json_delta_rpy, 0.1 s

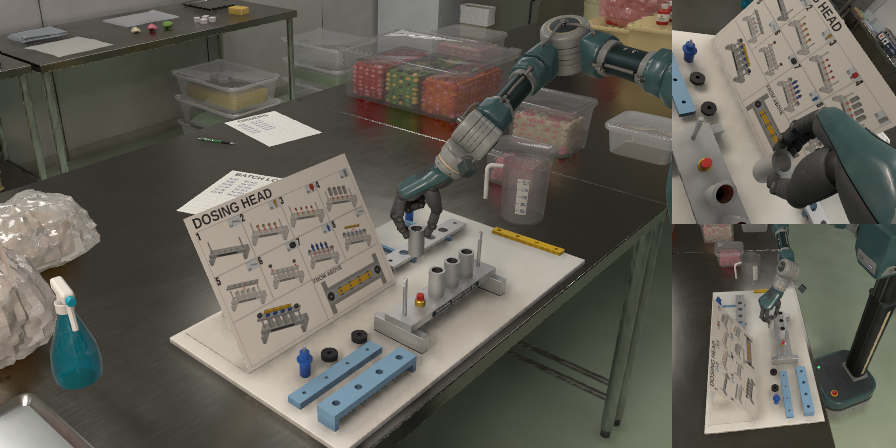R 541 24 189, -1 0 -100, 94 35 -1, 24, tips 15 27 124, 24 66 126, 6 65 125, -10 42 56, -22 42 51. Base. Camera 63 1232 861, 43 -78 -45, -88 -47 -1

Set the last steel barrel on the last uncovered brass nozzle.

{"arm": {"position": {"x": -9.5, "y": 14.3, "z": -7.1}, "grip": 0.09}}
